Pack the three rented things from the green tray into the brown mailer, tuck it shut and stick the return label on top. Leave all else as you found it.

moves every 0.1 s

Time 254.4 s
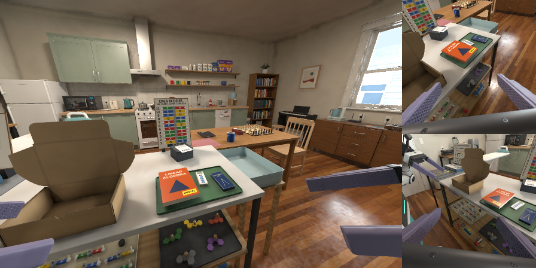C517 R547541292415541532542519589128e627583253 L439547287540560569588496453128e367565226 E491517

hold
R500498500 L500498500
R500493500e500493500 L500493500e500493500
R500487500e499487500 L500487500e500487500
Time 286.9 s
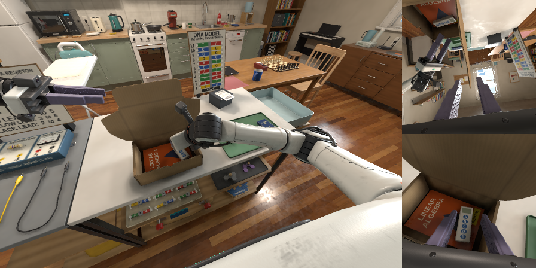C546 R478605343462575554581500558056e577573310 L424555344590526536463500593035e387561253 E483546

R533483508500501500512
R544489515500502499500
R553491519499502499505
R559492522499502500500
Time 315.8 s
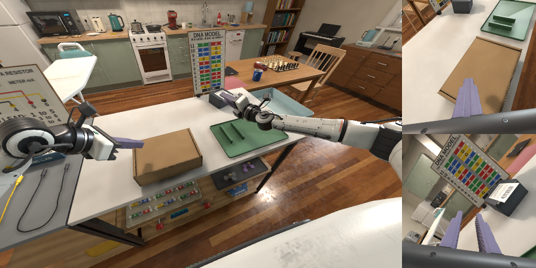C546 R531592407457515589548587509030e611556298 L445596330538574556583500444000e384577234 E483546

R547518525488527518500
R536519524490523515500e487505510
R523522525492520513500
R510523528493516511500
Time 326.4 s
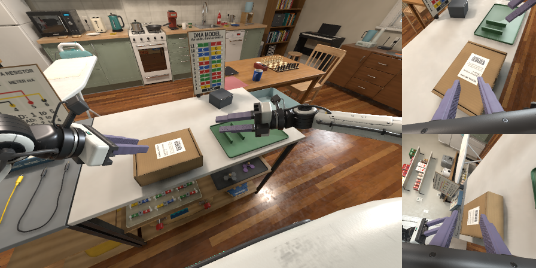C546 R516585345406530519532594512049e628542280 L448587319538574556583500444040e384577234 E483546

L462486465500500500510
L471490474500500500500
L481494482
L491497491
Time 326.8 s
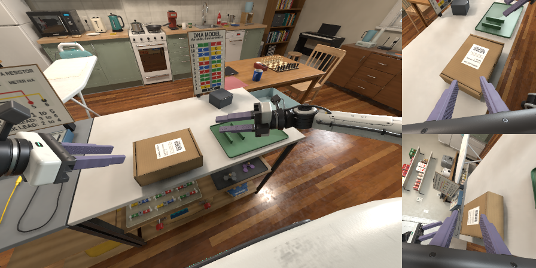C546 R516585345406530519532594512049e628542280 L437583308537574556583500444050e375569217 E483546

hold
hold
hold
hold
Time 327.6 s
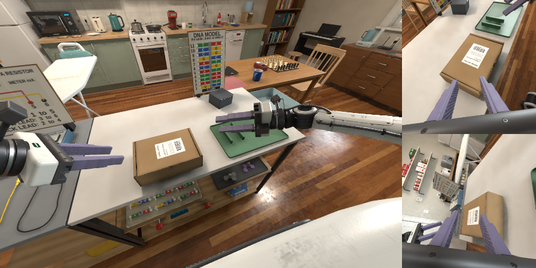C546 R516585345406530519532594512049e628542280 L437583308538574556583500444050e375569216 E483546

done
